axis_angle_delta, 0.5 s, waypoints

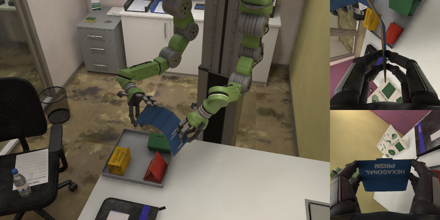R 554 -72 342, 49 84 -21, 34 -41 -85, 113, tips 18 -65 147, 18 64 147, -18 64 147, -18 -65 147. L 533 113 283, 36 -43 -83, -62 55 -56, 0, tips 18 5 145, 18 -8 146, -18 -5 145, -18 8 146. Base. Camera 1363 602 1250, -63 -44 -64, -55 83 -2

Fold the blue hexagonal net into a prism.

right position: -2.3 2.2 -2.0; rotation: -0.32 0.40 0.86 6.8; gripper: 9.8; thumb: 0.0 2.7 0.2; index: 0.0 -4.2 0.0; middle: 0.0 -4.1 0.1; ring: 0.0 4.4 0.0
left position: -0.1 0.0 0.0; rotation: 0.34 -0.39 -0.86 19.4; gripper: 0.0; thumb: 0.0 -2.0 -1.2; index: 0.0 3.6 -2.5; middle: 0.0 3.0 -2.0; ring: 0.0 -3.2 -2.1
base: 0.0 0.0 0.0
